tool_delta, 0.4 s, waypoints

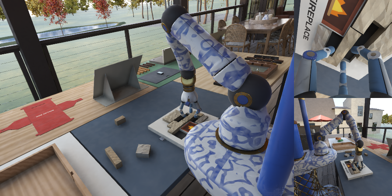R 191 562 849, 6 100 -1, -69 5 73, 48, tips 0 -33 147, 27 16 147, -28 16 147. Base. Camera 600, -4 46 89, 100 10 0

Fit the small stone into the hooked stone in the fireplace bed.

R536539462487496501511t500495500i505503500m495503500 B500500500
